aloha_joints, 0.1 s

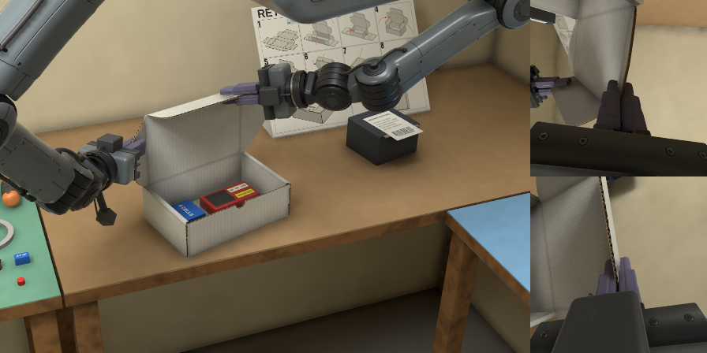R joints -2 45 -75 112 39 -2 -58, 329 -57 237, 78 58 -23, 29 -1 96, 7. L joints 1 54 -66 96 14 27 31, 340 141 183, 54 -82 -20, 84 55 1, 6. Torso joints 657. Base. Camera -816 736 917, 67 -52 -53, -60 -80 2
[0.023, 0.946, -1.150, 1.675, 0.248, 0.473, 0.535, 0.07, -0.035, 0.783, -1.311, 1.950, 0.673, -0.031, -1.019, 0.07, 0.657, 0.000, 0.000, 0.000]

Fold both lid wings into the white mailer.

[0.025, 0.952, -1.150, 1.683, 0.241, 0.464, 0.542, 0.00, -0.060, 0.664, -1.330, 1.709, 0.826, 0.312, -1.132, 0.07, 0.656, 0.000, 0.000, 0.000]
